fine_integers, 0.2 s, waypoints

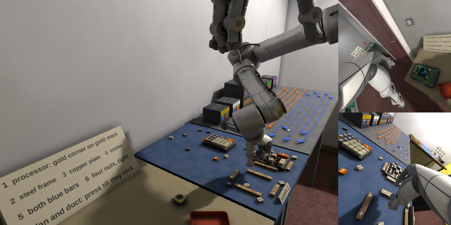R 371 -314 53, -1 0 -100, -90 -43 0, 13, tips 16 30 122, 18 72 124, 7 47 80, -11 44 71. L 673 47 521, 0 0 -100, -100 0 0, 104, tips 9 10 133, 25 -112 135, 6 -113 135, -11 -113 131. Base. Camera 874 288 542, -28 -89 -36, -95 32 -4
37092,-31380,5261,26533,-16796,-105,1316,1633,3009,12198,1759,7189,12382,693,4700,8003,-1063,4357,7115,67317,4717,52101,-22214,22204,43,10370,877,991,13309,2492,-11246,13485,650,-11256,13531,-1138,-11313,13133,0,0,0

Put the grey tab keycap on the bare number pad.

42480,-30367,5193,26424,-17064,21,1322,1671,3041,12195,1796,7116,12372,618,4709,7996,-1064,4395,7109,67318,4722,52081,-22212,22215,18,10370,877,991,13309,2492,-11246,13485,650,-11256,13531,-1138,-11313,13133,2,-7,3
